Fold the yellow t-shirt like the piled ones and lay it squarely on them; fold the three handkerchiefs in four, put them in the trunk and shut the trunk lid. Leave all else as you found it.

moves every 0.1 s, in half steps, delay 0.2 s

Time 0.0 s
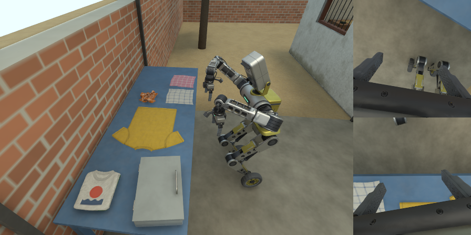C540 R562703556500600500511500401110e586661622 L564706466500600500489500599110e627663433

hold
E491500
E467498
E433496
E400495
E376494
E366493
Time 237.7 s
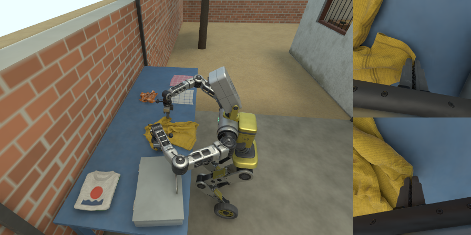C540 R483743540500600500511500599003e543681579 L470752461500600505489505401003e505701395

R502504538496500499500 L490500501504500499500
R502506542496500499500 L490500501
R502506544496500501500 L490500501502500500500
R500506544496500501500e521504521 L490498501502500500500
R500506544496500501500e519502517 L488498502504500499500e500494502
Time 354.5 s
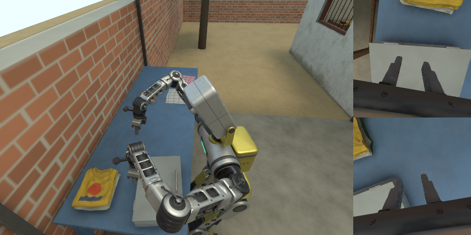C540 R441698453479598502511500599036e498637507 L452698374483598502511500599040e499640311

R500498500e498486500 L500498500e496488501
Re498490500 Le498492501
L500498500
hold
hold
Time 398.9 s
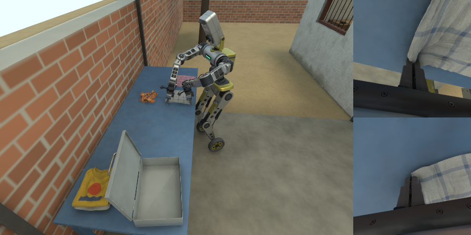C540 R477754607476597505512498599002e510673668 L534754602524597499505500600002e555665550

hold
hold
hold
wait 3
R500494500 L502494501
R499482502 L504484502
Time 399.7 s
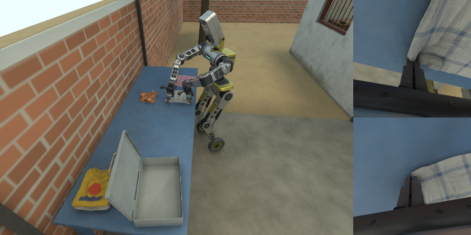C540 R477754607476597505512498599002e510673668 L534754602524597499505500600002e555665551

R498468504 L501470503
R501460507 L500460504
R501456513 L502454510
R501454518 L502454516498500499500e496470505
R501454522498500499500 L503454523e492468509
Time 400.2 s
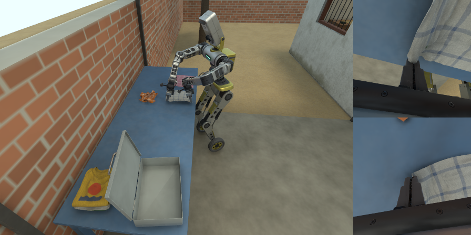C540 R477747608476597505512498599002e508668670 L535747603524597499505500600002e556662550

R501458527496500500500 L504458526496500500500
R501462533496500500500 L504460530496500500500
R502464536496500500500 L503464534496500500500
R502468540494500499500 L504468537494502499500
R503472543493500501500 L504472541491502500500
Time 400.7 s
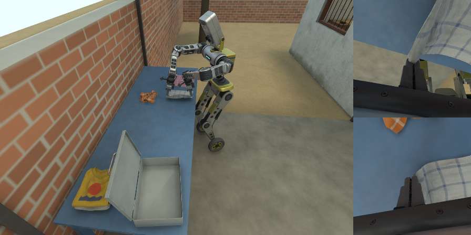C540 R478736616476597502511501599002e502657680 L535736610524597496505503600002e553655553

R503478547491500500500 L505478544491502500500
R502482549490500502500 L506482546491502500500
R502488549488500501500e490474568 L505488548489500500500
R502492551488500501500 L505492548488502501500
R503498552487500501500 L505498548487502501500
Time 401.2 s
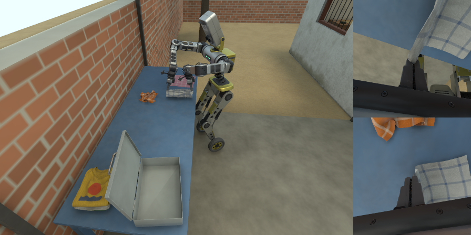C540 R479729628475597494511509599002e497649696 L536729622523596488506511599002e545650563

R503504552487500501500 L503502547487502501500
R502508551486500502500 L505508548487502501500
R502514549486500502500 L506514546487502501500
R504518545484500502500 L505520544487502501500
R503524543484500502500 L504524541487502501500
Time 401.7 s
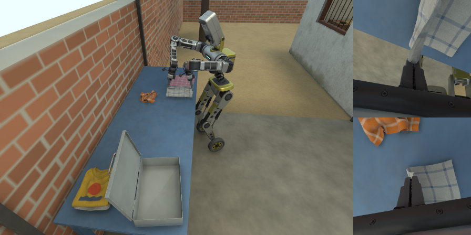C540 R480730642473595481511522597002e496647715 L538730635522594475508524597002e536650581

R504530541487500501500e508518556 L503528538486502502500e484514572
R503534538488500501500e509520550 L504532537488502501500e488514571
R503536534488500501500e509526545 L503536532488502501500e492526558
R502540529488500501500 L503540528490502502500e494544543
R500542524490500502500e509544539 L503544523493502501500e494558533
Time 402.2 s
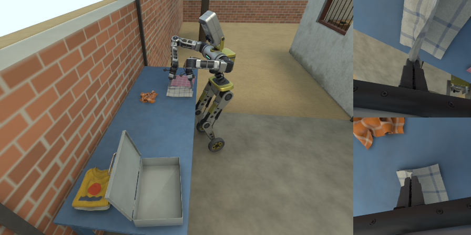C540 R481737653472591469510535593002e498651732 L539737645521591463509535593002e531654600

R500544520493500501500e510552533 L501544518493502501500e501560529
R501544513496500500500 L501542512e502560514
R500540509497500501500 L501540507497500501500e505558504
R498530504497502501500 L500532504498500499500e505540504
R499524502 L501522503e504530500
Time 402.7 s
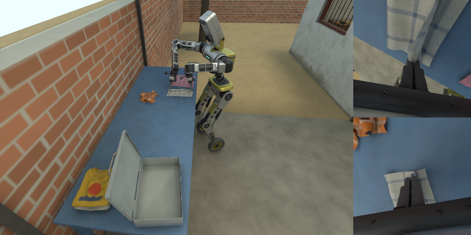C540 R481749658472589463510541591002e500662741 L539748651519588457510541590002e530668608

L500512500
R500504500 L501504498
hold
hold
R498494499502500501500 L501494498
R498488495 L501488494503500499500
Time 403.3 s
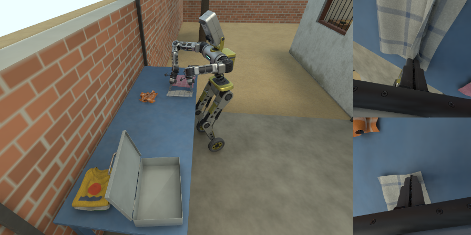C540 R481753659472588462511542590002e500666741 L539753651519588457510542590002e531675609

R498480486504500500500 L498480486504500500500
R497474477507500499500 L497474477507500499500
R495468467507500499500 L497470466507500499500
R496468463507500499500 L497472462507500499500
R495474467506500501500 L497478466505500498500
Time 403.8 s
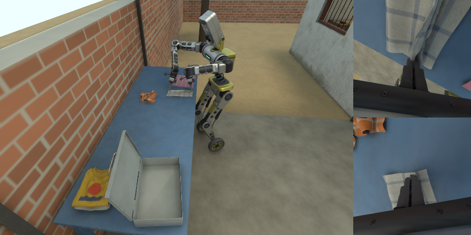C540 R481749656472589465511539591002e499663737 L539748648519589460511539591002e531672603

R496484474 L501486474503500499500
R496500489497500501500 L501500487497500501500
R498512504490500502500 L501512503490500502500
R498526519486500502500e507520534 L502524516485500500500
R499532526484500502500 L503530523485500500500
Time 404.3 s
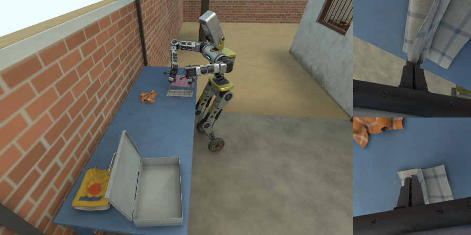C540 R480743648472591468511536593002e497660730 L538744640519591463511536593002e531668594

R502532525487500501500 L503530523486500502500
R503528519488500501500 L505526519488500501500
R500518509490500502500 L504518511491500500500
R500510504493500501500 L502512505493500501500
hold
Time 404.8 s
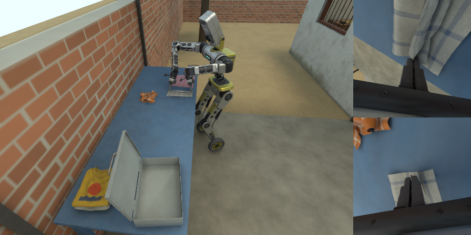C540 R480751654471586457510547588002e500667739 L539751645519586452510547588002e531674606

hold
hold
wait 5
R498500504502502501522 L500498504501500498522
R499498508506502501500 L500496509504500500500
R500498515512500499500 L502496516512500499500
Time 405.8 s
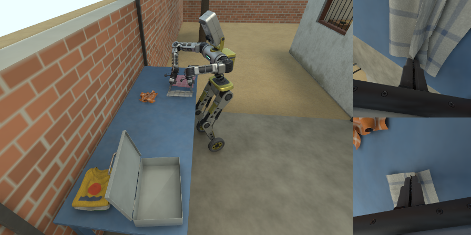C540 R481752654471584454510550586002e501669741 L539752646518584449510550586002e531675609

R505500519516498498500e494478489 L504500521516500498500
R503502528523500497500 L503502532523500497500
R504504535530500496500 L503504538530500496500
R505504537535500496500e493490482 L504504541535498496500
R505504537537500496500 L505504544535500496500
